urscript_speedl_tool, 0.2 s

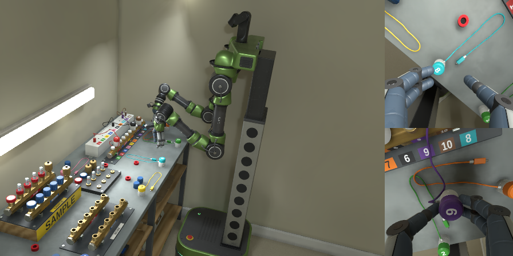R -133 1020 2246, 1 100 1, 43 -1 90, 27, tips 0 -21 143, 12 24 146, -12 24 146. L -101 976 1887, 0 100 0, -44 0 90, 49, tips 0 34 145, 12 -32 146, -12 -33 146. Base. Camera 1119, 4 41 91, 99 -10 0

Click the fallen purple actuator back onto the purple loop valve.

speedl(in_tool([0.093, -0.050, -0.195, -0.05, -0.03, 0.67]), a=5) # right
rq_move(230) # right
set_thumb([0.000, 0.000, 0.000]) # right
set_index([0.000, 0.000, 0.000]) # right
set_middle([0.000, 0.000, 0.000]) # right
speedl(in_tool([0.000, 0.000, 0.000, 0.00, 0.00, 0.00]), a=5) # left
rq_move(155) # left
set_thumb([0.000, 0.000, 0.000]) # left
set_index([0.000, 0.000, 0.000]) # left
set_middle([0.000, 0.000, 0.000]) # left
set_base([0.000, 0.000, 0.00])
